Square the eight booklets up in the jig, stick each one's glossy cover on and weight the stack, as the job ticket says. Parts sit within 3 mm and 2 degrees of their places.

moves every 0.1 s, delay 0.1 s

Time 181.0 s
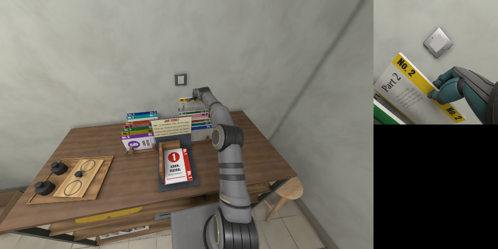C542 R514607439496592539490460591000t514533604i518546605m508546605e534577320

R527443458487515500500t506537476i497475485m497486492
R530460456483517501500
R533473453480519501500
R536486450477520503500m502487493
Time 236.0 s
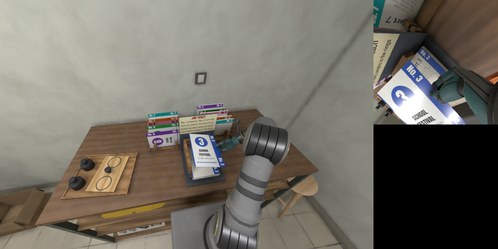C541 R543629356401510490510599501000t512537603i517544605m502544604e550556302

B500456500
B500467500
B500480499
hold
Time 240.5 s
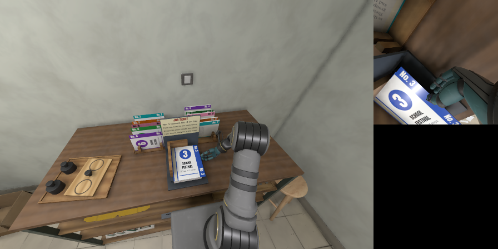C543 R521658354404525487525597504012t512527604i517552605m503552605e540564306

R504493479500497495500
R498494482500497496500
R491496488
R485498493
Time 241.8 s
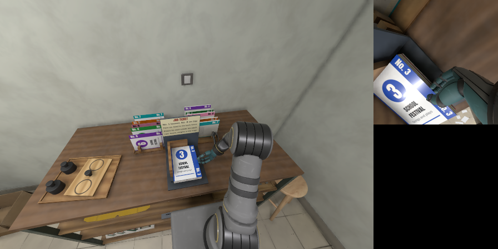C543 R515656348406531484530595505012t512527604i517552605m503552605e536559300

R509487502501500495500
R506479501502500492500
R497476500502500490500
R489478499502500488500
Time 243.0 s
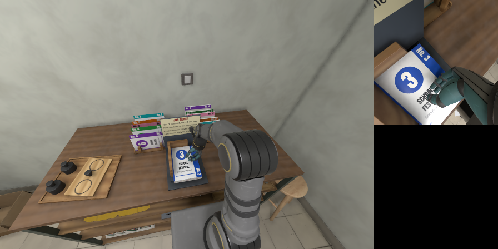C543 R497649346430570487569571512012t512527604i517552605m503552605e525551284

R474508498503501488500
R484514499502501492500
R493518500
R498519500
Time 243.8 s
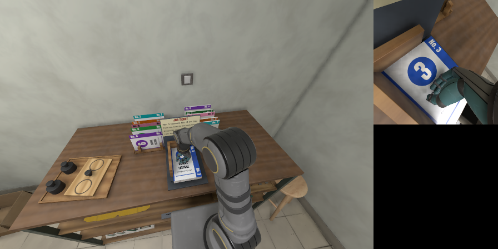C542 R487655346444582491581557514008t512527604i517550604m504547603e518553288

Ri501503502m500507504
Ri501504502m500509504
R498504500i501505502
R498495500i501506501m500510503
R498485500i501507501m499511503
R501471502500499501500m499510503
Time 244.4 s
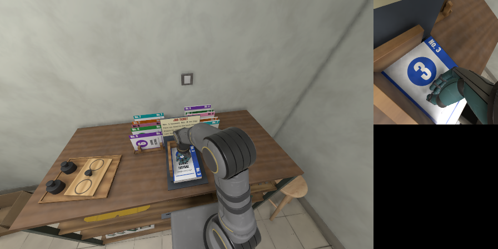C542 R487655346444582491581557514009t512527604i518550605m504549604e518553288

R506459505500497500500i500501500m500504501
R515455511500493497500i499498500m500496499
R524457518501488494500i499497499m500494498
R536460527502483491500
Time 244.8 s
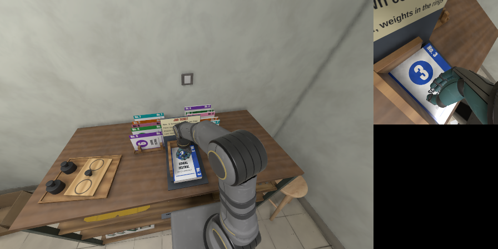C543 R493644347445583489581556516016t512527604i518554606m503557607e526551284

R547462535504478488500
R554464541506474486500
R559467544507471485500
R559470545509470485500
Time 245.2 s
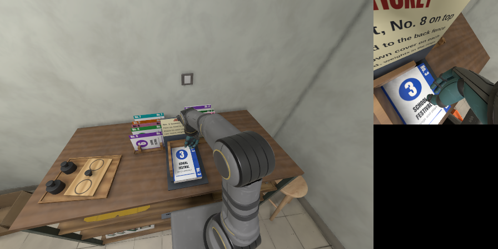C543 R501632356458589482581546536012t512527604i518552605m503552605e524551283

R557473545510470486500
R551476548511470486500
R544480551513470487500
R533485556514470488500
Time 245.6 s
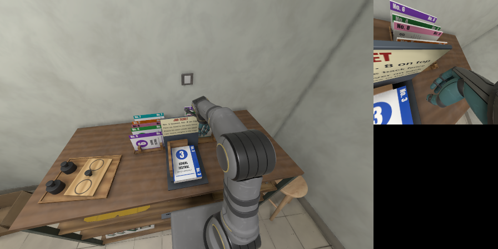C543 R520623370478596481570529565012t512527604i518552605m503552605e525551285

R522490560515470489500
R511495565516470490500
R502499568518470492500
R495503571519471493500
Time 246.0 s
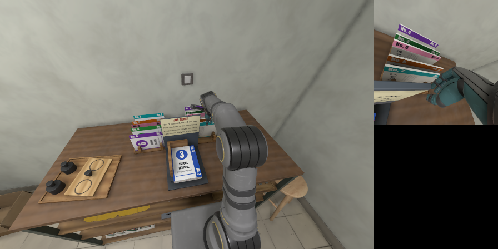C543 R529619389496600492547509588012t512527604i518552605m503552605e526554292

R490506572520471495500
R486509572520471497500
R485512570520471498500
R486512564519474500500
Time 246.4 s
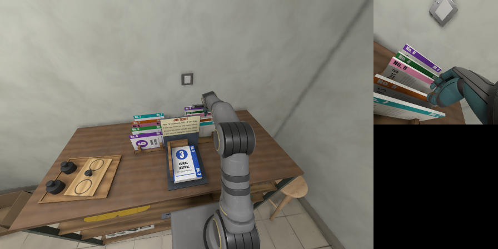C543 R527620412502599511517489598012t512527604i518552605m503552605e528561304

R488512556517477501500
R491509544514482502500
R494506532511487502500
R497503519507492502500
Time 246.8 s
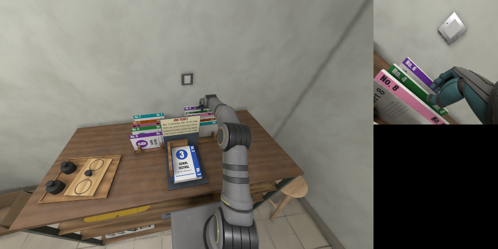C543 R523624431498596529490471595012t512527604i518552605m503552605e535574316

hold
hold
hold
hold
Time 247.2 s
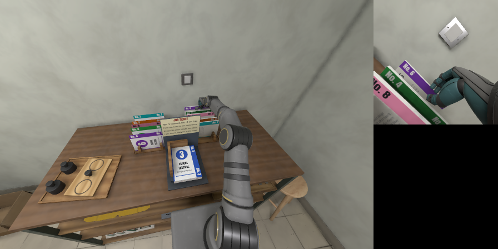C543 R522625436495594534484466593012t512527604i518552605m503552605e538579319

hold
hold
R500504501498500500500
R499507501495500499500
R499511501492500499500
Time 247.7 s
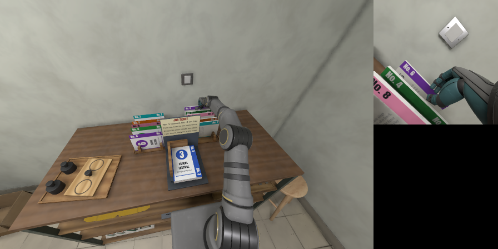C543 R522625436494594533484466593012t512527604i518552605m503552605e539579319

R499512501491500499500
R501516501493500499500
R501518500
R500519500
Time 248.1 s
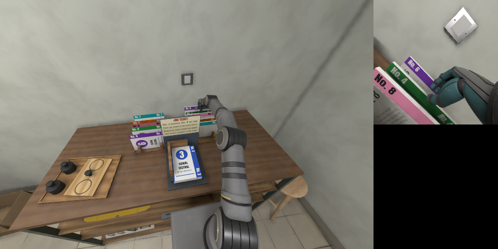C543 R522630436495597525484474595012t512527604i518552605m503552605e537584322

R500518500
R500513500
hold
hold
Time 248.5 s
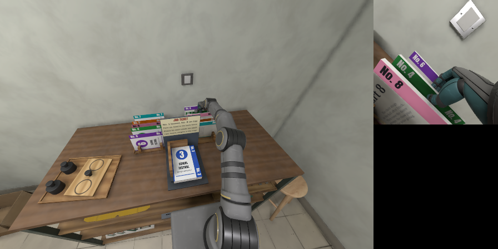C543 R522635436496597524484475596012t512527604i518552605m503552605e537586323

hold
hold
Rt500502500i500499500m500497500
Rt500504500i500497500m500495500
hold
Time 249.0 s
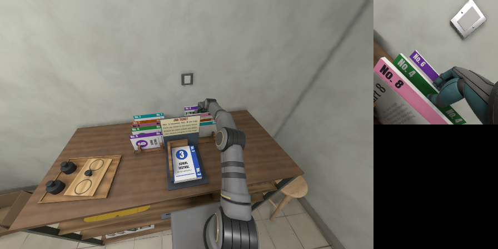C543 R522636436496597524484475596010t512528604i518552605m503551605e537586323

Rt500504500i500496500m500495500
Rt500499500i500496500m500495500
Rm501500500
Ri500496500
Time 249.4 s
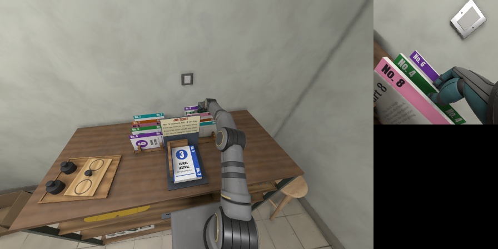C543 R522636436496597524484475595005t512529605i518547605m503546606e537586323

Ri500496500
Rt501502500i500499500m500498500
Rt502518494i499491496m500493497
Rt504532484i498482490m500488494
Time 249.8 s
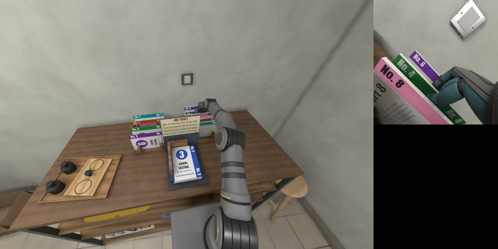C543 R522636436496597524484475595005t512528605i518546606m504546606e537586323

Rt506539476i498476485m501486492
R500497500t506537477i498476485m501486492
R501489499503500500500i497475485m502485492
R501477499506500501500
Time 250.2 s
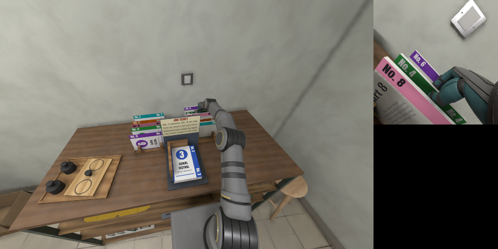C543 R522636436496597524484475596000t512532604i518545605m502545605e537586323

R501461498510500502500
R501447498512501502500
R505433496510503502500
R510424494506505501500
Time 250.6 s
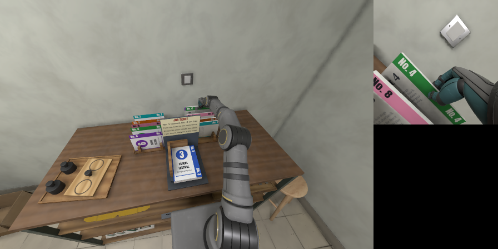C543 R522624436494594534485466593000t513532604i518545605m504546606e538580320

R517421489502508500500
R522424483498511500500
R526435475494513500500
R528450468490514500500
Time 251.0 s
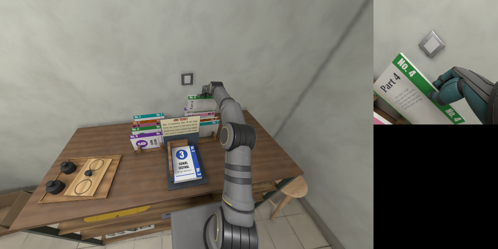C543 R527600433497593536493464593000t513532604i518545605m504545606e537572314

R531467458485516500500
R535480450481518501500
R539493443478520502500
R541504439475521504500
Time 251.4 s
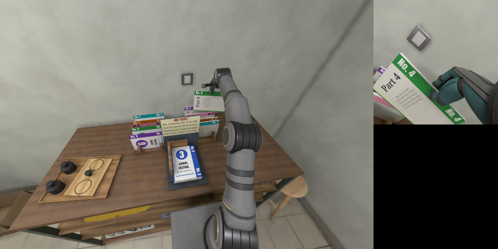C543 R537589419502598521510479597000t513532604i518545605m504545606e536565307

R541513437473521506500
R538519438473521507500
R532524440473521509500
R527528443473521510500
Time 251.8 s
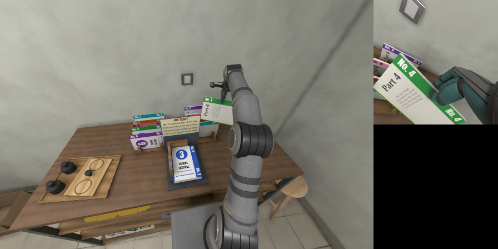C543 R549593399497600494532507594000t513532604i518545605m504545606e537559300

R519531446474520512500
R512533449474520513500
R503535452475521515500i498475484m500485490
R496536455476521516500
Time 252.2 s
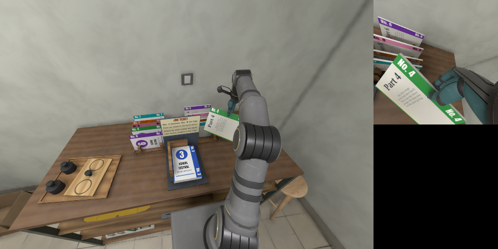C543 R555603381480593469549536579000t513532604i518545605m504545606e538557297

R490537457478521518500
R485537460479521519500
R479537462480521520500t505537477i498476485m500487493
R475537464481521520500e508499496
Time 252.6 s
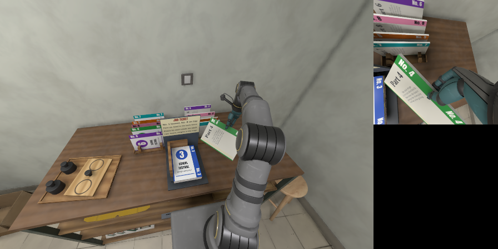C543 R550614367454578456555563555000t513531604i517544604m505544604e540556296

R471537466483521521500
R469537468484521522500
R467536470486521523500
R466537472487522524500
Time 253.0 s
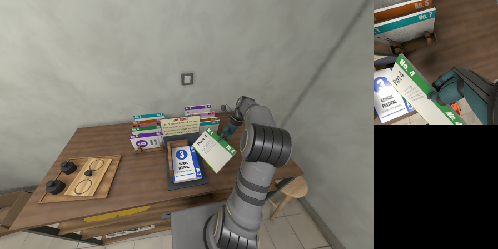C543 R540626356429556457548583529000t513531604i518544604m502543604e542556294

R465537474489522525500
R464536475491522525500
R466534478493521523500
R469530482494519521500
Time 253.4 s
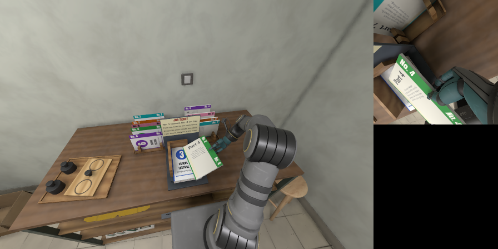C543 R528637348409529472527596509000t513531604i518544604m502543604e544556293

R476524487496515517500
R483518491497511512500
R490510494
R495505497499503504500
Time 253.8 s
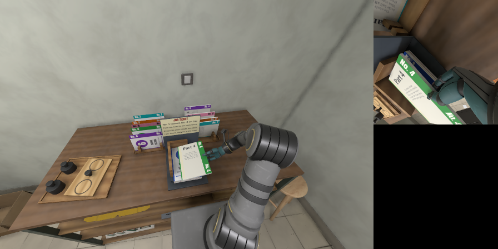C543 R520644345402511487511599502000t513531604i518544604m502543604e546557295

Rt504538476
hold
hold
R496503508500501497500
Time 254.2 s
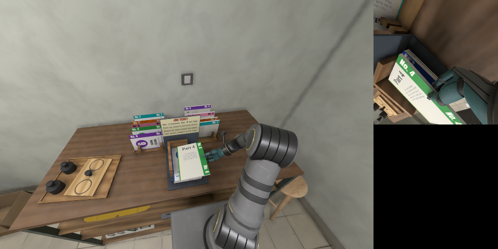C543 R520645344401509488509600501000t512531604i518544604m502543604e547558295

R492506514501501494500
R490511517501502492500
R491514516501502491500
R495518511501501491500
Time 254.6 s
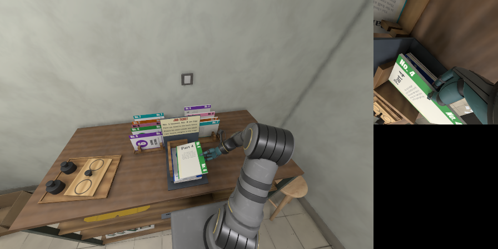C543 R517647348402515489515599502000t512531604i518544604m502543604e545558296

R497522506501501491500
R499523502501500491500
R499522500501500491500
R500515500
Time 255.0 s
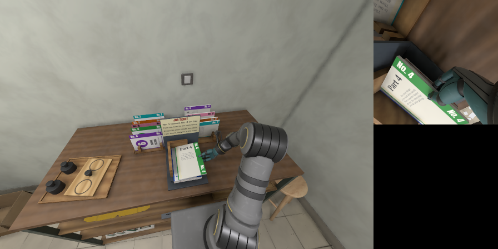C543 R516654350404525490524597503000t511531604i518544604m502544605e544559299

R500509500
Rt505537477m503486491
hold
R500500500500501499500
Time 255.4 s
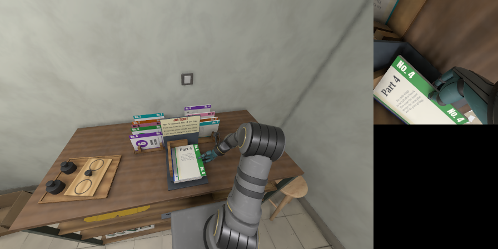C543 R516657350405528490528596503000t511532604i518544605m502545605e544560300

hold
hold
Rt503529486i498480489m502489494
Rt501511496i499493497m501496498
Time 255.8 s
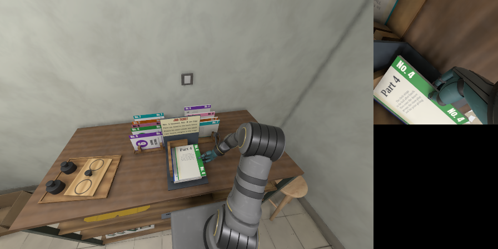C543 R516657350405529491529596503000t511532604i518544605m502545605e544560300

Rt500499500i500501500m499500500
Rt500499500i500501500m498501500
Rt500498500i500501500m499501500
Rt500498499i500501499m500502499
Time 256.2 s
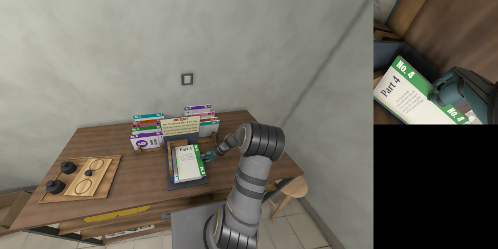C543 R516657350405529491529596503005t512530604i518547605m502547606e543560300

Rt500496499i500504499m500505499
Rt500497500i500505499m500505499
R501500500t501498501i500505500m501503500
R507500501t501500501i500502501
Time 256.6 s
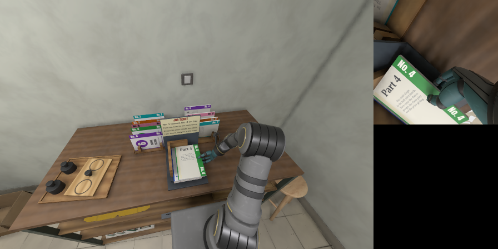C543 R516657350405529491529596503013t512526604i518551604m502552605e543560300

R514501503i500500501
R519500503500499500500
R520498502500498500500
R516494497500496499500
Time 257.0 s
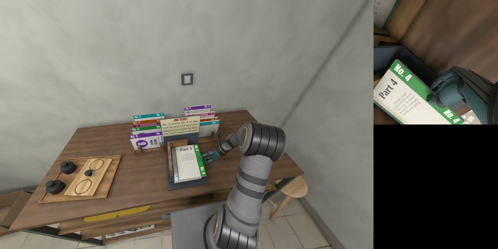C543 R520658351405529491529596503013t512527604i518552606m503552605e545560300

R510492492500494499500
R502491490500494499500
R495493491500495499500
R489496494
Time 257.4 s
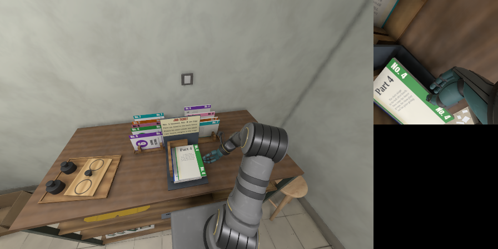C543 R523655348406530485530595505013t512527604i518552605m503552605e545560299

R485498496
R482499498
R481499499
R484499501
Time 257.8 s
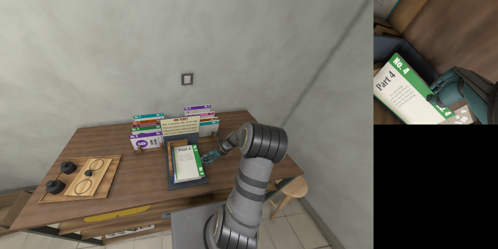C543 R519655347406531484530595505013t512527604i518552605m503552605e543558298

R488500504
R492500504m500499500
hold
hold
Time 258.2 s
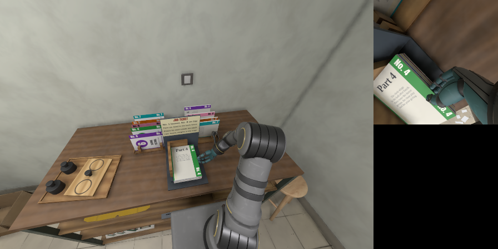C543 R515655347406531484530595505013t512527604i518552605m503552605e542558298

hold
R505498502
R511496503
R514487503
R513477503
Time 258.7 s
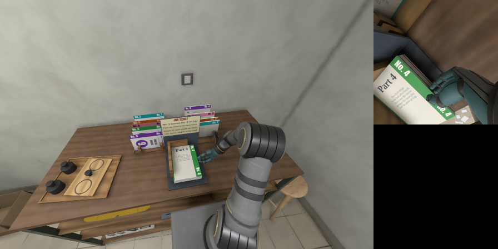C543 R517654348406531484530595505012t512527604i518552605m503552605e542558298

R508468502501499498500
R501464502501497497500
R489465502502493493500
R477469503502489490500
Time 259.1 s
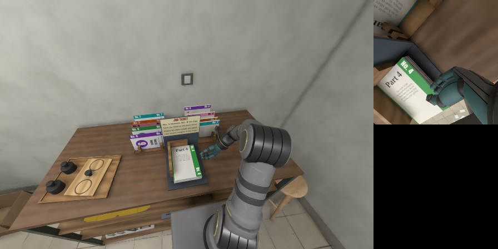C543 R519644349407533482532594507012t512527604i518552605m503551605e541556294

R462473504504484486500
R450477504506480482500
R441480504508477480500
R435481504510476479500
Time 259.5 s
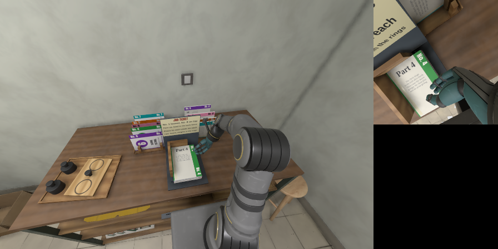C543 R507636349418548469545588517012t512527604i518552605m503551605e535553289

R433483504512475479500
R431485504513474480500
R431487505515474481500
R432489506516474482500
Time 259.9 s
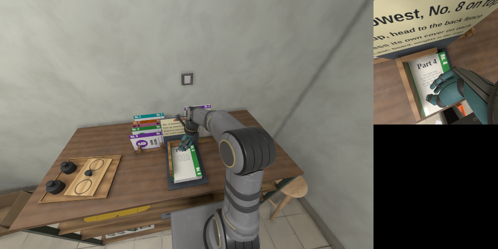C543 R487632350442569456555572542012t512527604i518552605m503551605e528552288

R433490507518475483500
R434490509519475485500
R436491513520474487500
R439491517521474488500
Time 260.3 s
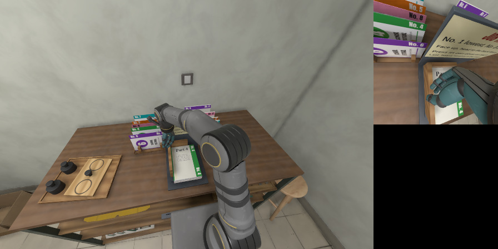C543 R467629353470586459551551569012t512527604i518552605m503551605e519555292

R445492524521474489500
R451492532522474491500
R458493541522473493500
R463494549522472494500
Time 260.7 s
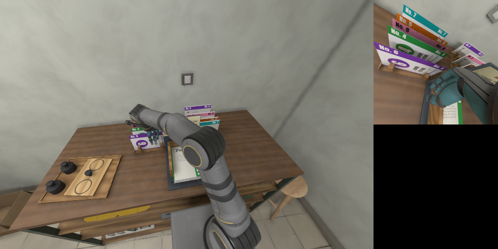C543 R450627361491596474533527590012t512527604i518552605m503551605e508562297

R469495556522472496500
R474496559522473498500
R480497558521475500500
R485498553519477501500
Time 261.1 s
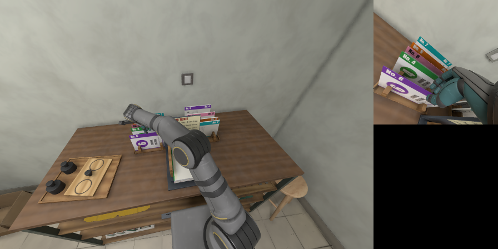C543 R439626378500600496505504600012t512527604i518552605m503551605e501569302

R490498544515482501500
R494499533511487501500
R497499521507492501500
hold
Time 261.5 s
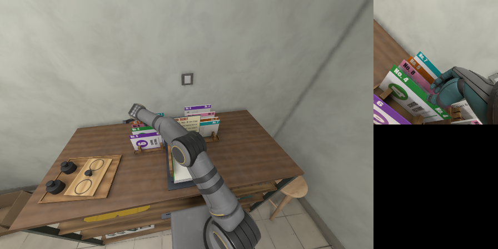C543 R435625392498599512485488598012t512527604i518552605m503551605e499575306

hold
hold
hold
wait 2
R502507500
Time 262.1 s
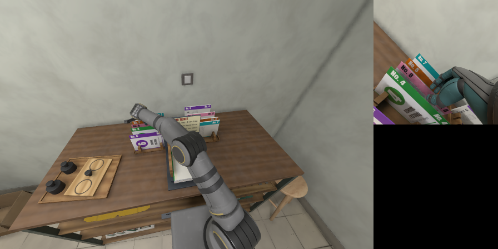C543 R435625394498599514483486598012t512527604i518552605m503551605e499576307

R502515500
R501521500
R501522500e500505504
R501521500
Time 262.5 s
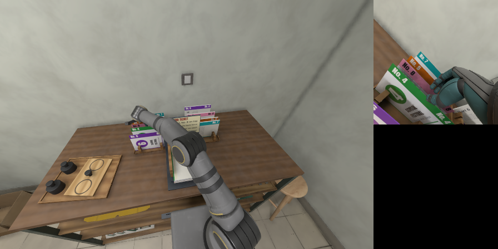C543 R435629394498599514483486598012t512527604i518552605m503551605e499576307

R501519500
R501513500
R501507500
hold
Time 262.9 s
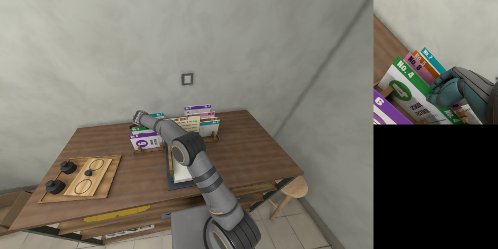C543 R440635395498599514483486598012t512527604i518552605m503551605e504578309

hold
hold
Rt500503500i500497500m500497500
Rt500505500i500494500m500495500
Rm500495500
